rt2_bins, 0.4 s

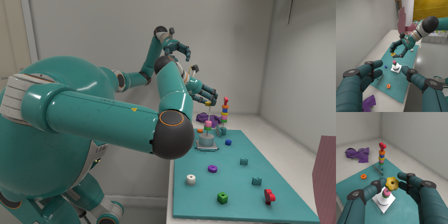R 513 113 207, 65 52 -55, 72 -65 24, 23, tips 0 -20 146, 12 19 146, -12 20 147. L 396 279 364, 51 -68 -53, -86 -46 -23, 40, tips 0 29 146, 12 -28 147, -12 -28 147. Base. Camera 441 -626 362, -11 96 -27, 99 12 2

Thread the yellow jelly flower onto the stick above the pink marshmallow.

0 132 131 121 128 128 128 213 128 128 128 128 128 128 128 128 128 128 128 128 128 128 128 174 128 128 128 128 128 128 128 128 128 128 128 128
